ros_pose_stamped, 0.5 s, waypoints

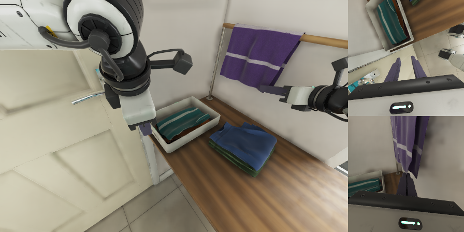R 603 -351 207, 90 23 -37, 19 -97 -14, 2. L 407 80 211, 34 6 -94, -88 -33 -34, 38. Base. Head 0 42. Camera 154 0 468, 74 0 -67, 0 -100 0
right_pose: {position: {x: 0.6030, y: -0.3509, z: 0.2065}, orientation: {x: -0.827, y: -0.040, z: -0.550, w: 0.110}}
right_gripper: {position: 0.0020}
left_pose: {position: {x: 0.4074, y: 0.0799, z: 0.2111}, orientation: {x: -0.807, y: 0.565, z: -0.124, w: 0.123}}
left_gripper: {position: 0.0380}
base: {forward: 0.0000, left: 0.0000, turn_left: 0.000}
head: {pan: 0.000, tilt: 0.734}

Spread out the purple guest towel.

right_pose: {position: {x: 0.5876, y: -0.3396, z: 0.2278}, orientation: {x: -0.820, y: 0.054, z: -0.537, w: 0.188}}
right_gripper: {position: 0.0000}
left_pose: {position: {x: 0.4073, y: 0.0799, z: 0.2111}, orientation: {x: -0.807, y: 0.565, z: -0.124, w: 0.123}}
base: {forward: -0.0002, left: 0.0000, turn_left: 0.000}
head: {pan: -0.002, tilt: 0.733}
